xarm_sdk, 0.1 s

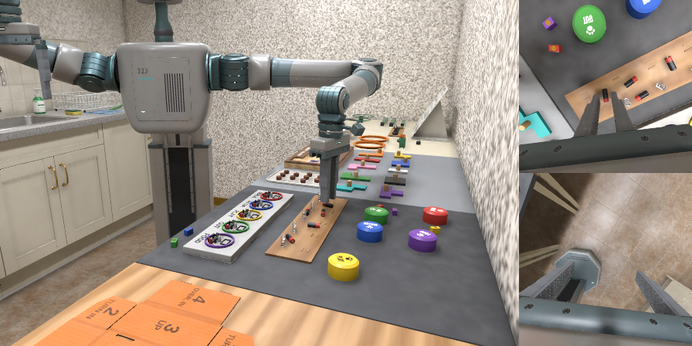R 441 -279 316, 0 0 -100, 0 -100 0, 128. L 420 508 38, 0 0 -100, 75 -67 0, 24. Base. Camera 1416 322 387, -96 0 -27, 0 100 0
right.set_servo_cartesian([441.2, -278.6, 315.7, -180.0, 0.1, 0.0])
right.set_gripper_position(850)
left.set_servo_cartesian([419.9, 508.5, 38.4, -179.9, -0.1, 48.3])
left.set_gripper_position(158)
base.move(0.0, 0.0, 0.0)

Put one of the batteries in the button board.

right.set_servo_cartesian([441.2, -278.5, 315.7, -179.9, 0.1, 0.0])
left.set_servo_cartesian([419.8, 508.1, 24.2, -180.0, -0.2, 48.3])
base.move(-0.1, 0.2, 0.0)
